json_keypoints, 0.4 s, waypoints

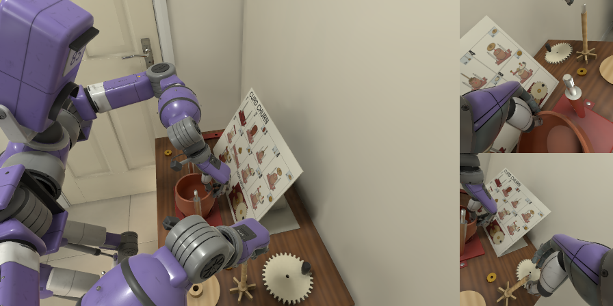R 518 -313 199, 5 3 -100, 86 50 6, 36, tips 15 21 124, 24 72 125, 6 72 125, -10 41 66. L 487 -54 100, -18 10 -98, -92 33 20, 0, tips 16 -42 124, 22 -56 125, 5 -56 125, -12 -49 120. Base. Camera 431 -579 740, 15 72 -68, 98 -21 0
{"right": {"points": [511.9, -316.5, 319.1, 494.2, -327.2, 197.6, 542.5, -299.1, 201.0], "thumb": [15.1, 21.1, 124.0], "index": [23.9, 71.9, 125.3], "middle": [6.0, 72.2, 125.3], "ring": [-10.0, 40.5, 66.0]}, "left": {"points": [508.6, -66.6, 217.2, 477.8, -50.9, 101.9, 496.3, -57.4, 97.8], "thumb": [16.1, -42.1, 123.6], "index": [21.9, -56.0, 124.5], "middle": [4.9, -56.1, 124.6], "ring": [-11.9, -49.1, 120.1]}, "base": [0.0, 0.0, 0.000]}

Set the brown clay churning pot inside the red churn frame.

{"right": {"points": [512.0, -316.7, 319.2, 494.3, -327.3, 197.7, 542.5, -299.3, 201.1], "thumb": [14.7, 20.9, 124.3], "index": [23.4, 71.0, 124.9], "middle": [6.0, 72.4, 125.4], "ring": [-10.0, 40.4, 66.4]}, "left": {"points": [508.6, -66.6, 218.2, 476.7, -50.5, 103.1, 497.5, -57.8, 98.5], "thumb": [15.8, -39.6, 123.9], "index": [22.2, -58.3, 124.6], "middle": [4.9, -57.1, 124.6], "ring": [-11.6, -51.0, 120.1]}, "base": [-0.2, 0.0, 0.000]}
